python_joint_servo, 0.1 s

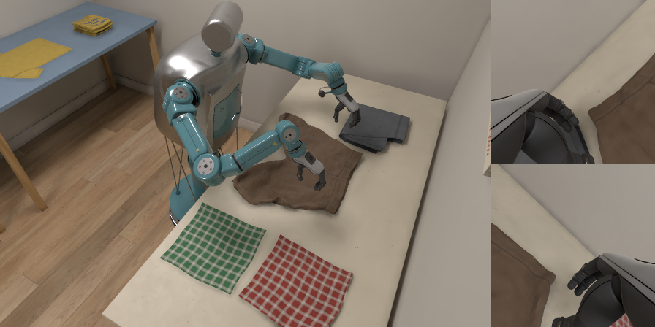R joints 78 36 -52 98 46 -91 46, 617 -201 922, -4 0 -100, 100 0 -4, 47, tips 15 16 124, 21 78 125, 4 78 126. L joints 75 33 -48 97 42 -94 44, 618 190 921, -5 0 -100, -100 0 5, 47, tips 15 -16 124, 21 -78 125, 4 -78 126. Torso joints 209. Base. Camera 833 -1048 1852, -35 62 -71, 87 49 0
right.servo_j([1.357, 0.632, -0.905, 1.713, 0.794, -1.582, 0.797])
right.gripper.move(0.047)
right.move_thumb(0.015, 0.016, 0.124)
right.move_index(0.021, 0.078, 0.125)
right.move_middle(0.004, 0.078, 0.126)
left.servo_j([1.318, 0.567, -0.840, 1.698, 0.741, -1.632, 0.764])
left.gripper.move(0.047)
left.move_thumb(0.015, -0.016, 0.124)
left.move_index(0.021, -0.078, 0.125)
left.move_middle(0.004, -0.078, 0.126)
torso.move(0.209)
base.move(0.000, 0.000, 0.000)

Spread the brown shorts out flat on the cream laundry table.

right.servo_j([1.360, 0.566, -0.932, 1.588, 0.739, -1.506, 0.763])
left.servo_j([1.319, 0.509, -0.865, 1.576, 0.688, -1.542, 0.731])
